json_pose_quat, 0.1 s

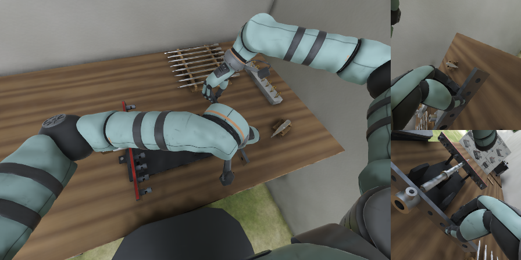R 504 -188 86, 0 -4 -100, -8 100 -4, 2, tips 14 32 104, 18 46 105, 5 46 105. L 333 -203 85, 26 -2 -97, -8 100 -4, 2, tips 12 -33 104, 17 -47 105, 3 -48 106. Base. Camera 182 -23 470, 48 -17 -86, -25 -97 5
{"right": {"position": [0.504, -0.188, 0.086], "rotation": [0.001, 0.042, -0.999, 0.021], "gripper": 0.002, "thumb": [0.014, 0.032, 0.104], "index": [0.018, 0.046, 0.105], "middle": [0.005, 0.046, 0.105]}, "left": {"position": [0.333, -0.203, 0.085], "rotation": [0.130, -0.044, 0.990, -0.014], "gripper": 0.002, "thumb": [0.012, -0.033, 0.104], "index": [0.017, -0.047, 0.105], "middle": [0.003, -0.048, 0.106]}, "base": [0.000, 0.000, 0.000]}

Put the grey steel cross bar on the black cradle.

{"right": {"position": [0.503, -0.179, 0.086], "rotation": [0.002, 0.042, -0.999, 0.011], "gripper": 0.000, "thumb": [0.020, 0.067, 0.083], "index": [0.016, 0.024, 0.092], "middle": [0.004, 0.035, 0.099]}, "left": {"position": [0.330, -0.193, 0.086], "rotation": [0.131, -0.044, 0.990, -0.007], "gripper": 0.000, "thumb": [0.017, -0.066, 0.084], "index": [0.017, -0.026, 0.094], "middle": [0.004, -0.033, 0.098]}}
